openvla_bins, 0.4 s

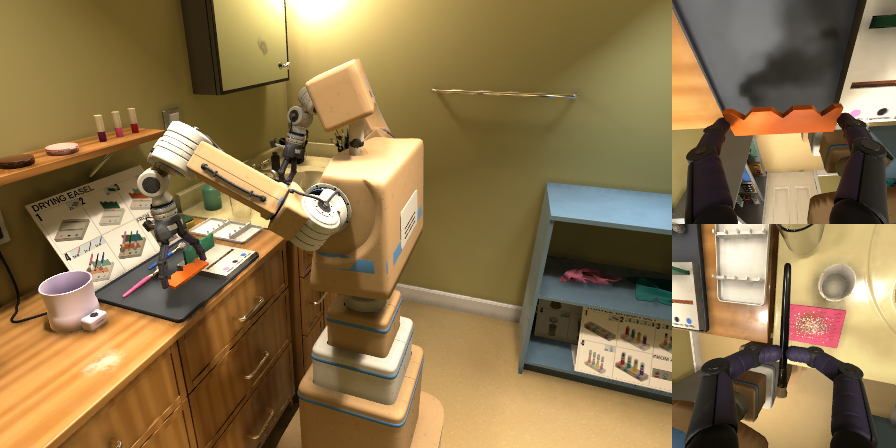R -179 -140 1531, -25 94 23, 32 -14 94, 3, tips 0 -10 130, 0 10 130. L -390 116 1125, 20 92 33, 38 -39 84, 126, tips 0 71 146, 0 -73 146. Base. Camera 640, -1 -91 -41

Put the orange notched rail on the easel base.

128 128 128 128 128 128 0 128 128 128 128 128 128 120 89 159 164 107 194 227 128 128 128 128 128 128 128 128 128
